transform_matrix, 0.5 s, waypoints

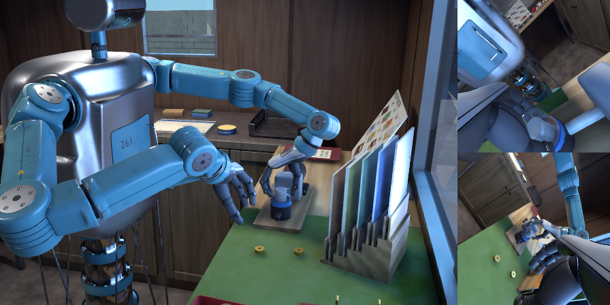R 470 -170 185, 34 15 -93, 0 99 16, 50, tips 15 14 124, 21 79 125, 4 79 125. L 494 146 93, 0 -1 -100, 98 18 0, 47, tips 17 -15 124, 20 -78 126, 3 -76 125. Base. Camera 692 -979 602, -28 90 -33, 96 29 -2
right matrix: -0.939 0.000 0.344 0.470 0.056 0.987 0.152 -0.170 -0.339 0.162 -0.927 0.185; gripper: 0.050; thumb: 0.015 0.014 0.124; index: 0.021 0.079 0.125; middle: 0.004 0.079 0.125
left matrix: -0.175 0.984 -0.001 0.494 0.984 0.175 -0.009 0.146 -0.008 -0.002 -1.000 0.093; gripper: 0.047; thumb: 0.017 -0.015 0.124; index: 0.020 -0.078 0.126; middle: 0.003 -0.076 0.125
base: 0.000 0.000 0.000

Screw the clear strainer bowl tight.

right matrix: -0.939 0.000 0.344 0.470 0.056 0.987 0.153 -0.170 -0.339 0.162 -0.927 0.185; index: 0.021 0.080 0.125
left matrix: -0.045 0.999 0.001 0.494 0.999 0.045 -0.008 0.145 -0.008 0.001 -1.000 0.093; gripper: 0.031; thumb: 0.012 -0.044 0.118; index: 0.021 -0.057 0.121; middle: 0.004 -0.064 0.122
